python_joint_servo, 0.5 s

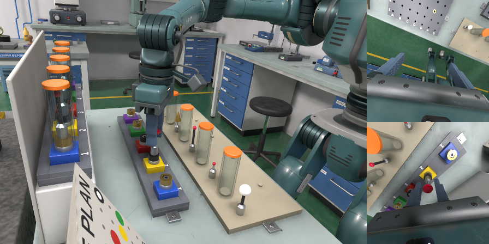R joints 92 19 -105 61 -82 79 83, 583 -130 952, 0 0 -100, 67 74 0, 31. L joints -25 130 41 116 126 -82 47, 371 250 1159, 0 0 -100, 0 -100 0, 110. Torso joints 439. Base. Camera 794 304 1213, -49 -76 -42, -86 51 8
right.servo_j([1.598, 0.327, -1.824, 1.070, -1.428, 1.373, 1.457])
right.gripper.move(0.031)
left.servo_j([-0.440, 2.276, 0.716, 2.031, 2.201, -1.427, 0.814])
left.gripper.move(0.110)
torso.move(0.439)
base.move(0.000, 0.000, 0.000)

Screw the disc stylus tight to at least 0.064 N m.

right.servo_j([1.575, 0.333, -1.777, 1.069, -1.465, 1.396, 0.338])
